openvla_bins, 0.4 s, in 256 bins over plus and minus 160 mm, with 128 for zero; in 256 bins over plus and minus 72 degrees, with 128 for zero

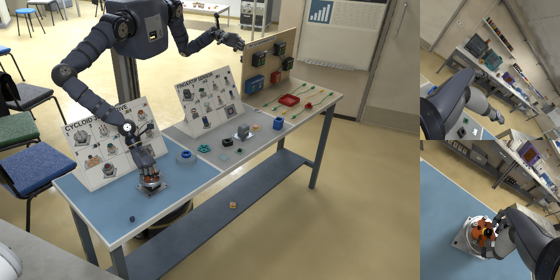R -257 149 1373, -1 83 56, 69 41 -59, 20, tips 17 21 106, 17 70 108, 6 43 74, -10 41 64, -21 38 57. L 102 -489 1627, -13 61 -78, -99 -4 14, 96, tips 15 12 123, 21 -106 124, 4 -106 125, -13 -107 122, -28 -104 102. Base. Camera 963, 1 -83 -56

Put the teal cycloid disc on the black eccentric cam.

148 96 136 128 111 117 46 128 131 128 128 128 128 128 128 129 128 127 129 127 129 130 128 128 128 128 128 128 255 128 128 128 128 128 128 128 128 128 128 128 128 128 128 128 128 128 128
